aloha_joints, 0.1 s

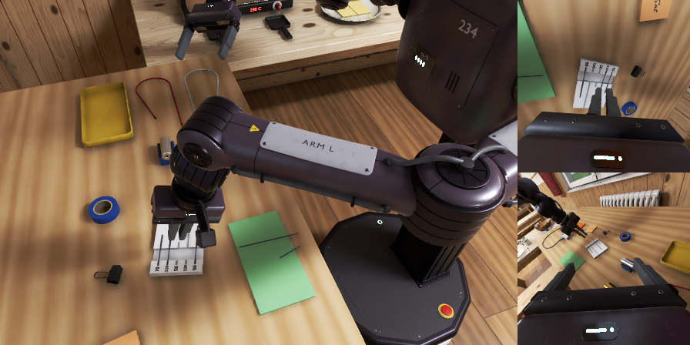R joints -11 61 36 112 -69 20 -106, 493 -326 231, 59 68 -43, 63 -73 -27, 110. L joints 88 14 -87 60 -72 -8 -145, 657 24 99, 29 -19 -94, 94 -12 31, 8. Torso joints 672. Camera 669 459 709, -25 -63 -74, -93 38 -1
[1.534, 0.239, -1.513, 1.046, -1.248, -0.134, -2.524, 0.07, -0.199, 1.059, 0.621, 1.948, -1.198, 0.344, -1.852, 1.00, 0.672]

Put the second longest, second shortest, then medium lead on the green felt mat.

[1.534, 0.112, -1.599, 0.873, -1.222, -0.106, -2.680, 0.08, -0.199, 1.059, 0.621, 1.948, -1.198, 0.344, -1.852, 1.00, 0.672]
